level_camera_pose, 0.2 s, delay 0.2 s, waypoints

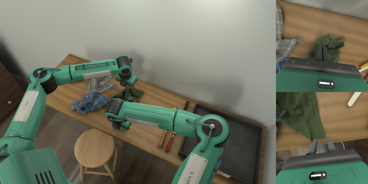R -74 864 429, 7 99 14, 90 0 -43, 34. L -57 878 683, 6 99 9, 90 -1 -44, 2. Base. Camera 927, 0 80 60, 100 0 0
R481716357507599514590500457034 L486720421506599509590499456002 B500500500

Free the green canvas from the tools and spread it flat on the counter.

R484717357507599513590500457034 L486719421506599510590499456000 B500499500
